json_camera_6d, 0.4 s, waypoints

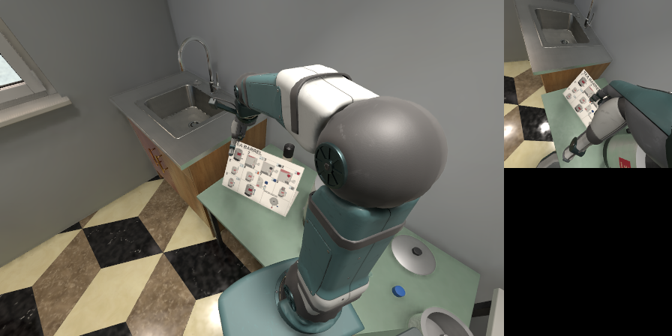R -56 -78 680, -27 81 52, 15 -49 86, 71, tips 15 -12 123, 15 104 124, 6 44 75. Base. Camera 990, 0 -66 -75
{"arm": {"position": [-0.056, -0.078, 0.680], "rotation": [-0.951, -0.310, -0.009, 0.153, -0.493, 0.856], "gripper": 0.071, "thumb": [0.015, -0.012, 0.123], "index": [0.015, 0.104, 0.124], "middle": [0.006, 0.044, 0.075]}, "base": [0.000, 0.000, 0.000]}

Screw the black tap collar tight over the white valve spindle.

{"arm": {"position": [-0.054, -0.078, 0.680], "rotation": [-0.951, -0.308, -0.010, 0.153, -0.498, 0.854], "gripper": 0.070, "thumb": [0.015, -0.012, 0.123], "index": [0.015, 0.106, 0.124], "middle": [0.006, 0.044, 0.075]}, "base": [0.026, -0.002, -0.164]}
